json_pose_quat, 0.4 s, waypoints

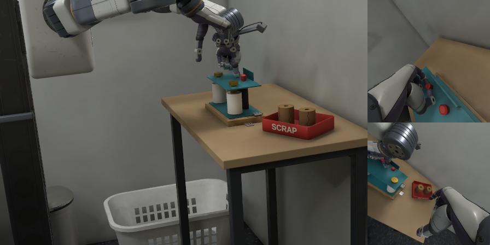R 452 -210 246, -1 -1 -100, 100 1 -1, 58, tips 14 -3 125, 15 96 126, 7 44 74, -10 40 66, -22 39 59. L 590 59 115, 2 0 -100, -25 -97 -1, 4, tips 18 -33 106, 18 -59 107, 7 -45 62, -10 -43 56, -22 -42 51. Base. Camera -4 -1795 540, 21 94 -28, 97 -24 -8
{"right": {"position": [0.452, -0.210, 0.246], "rotation": [0.000, 0.705, 0.710, -0.004], "gripper": 0.058, "thumb": [0.014, -0.003, 0.125], "index": [0.015, 0.096, 0.126], "middle": [0.007, 0.044, 0.074], "ring": [-0.010, 0.040, 0.066], "little": [-0.022, 0.039, 0.059]}, "left": {"position": [0.590, 0.059, 0.115], "rotation": [0.002, -0.992, 0.127, -0.010], "gripper": 0.004, "thumb": [0.018, -0.033, 0.106], "index": [0.018, -0.059, 0.107], "middle": [0.007, -0.045, 0.062], "ring": [-0.010, -0.043, 0.056], "little": [-0.022, -0.042, 0.051]}, "base": [0.000, 0.000, 0.000]}

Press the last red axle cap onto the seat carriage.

{"right": {"thumb": [0.015, -0.003, 0.124], "index": [0.015, 0.097, 0.126], "middle": [0.007, 0.044, 0.073], "little": [-0.021, 0.040, 0.059]}, "left": {"position": [0.591, 0.058, 0.112], "rotation": [-0.002, -0.993, 0.118, -0.011], "gripper": 0.000, "thumb": [0.020, -0.054, 0.095], "index": [0.023, -0.039, 0.093], "middle": [0.007, -0.045, 0.064], "ring": [-0.010, -0.043, 0.057], "little": [-0.021, -0.041, 0.051]}}
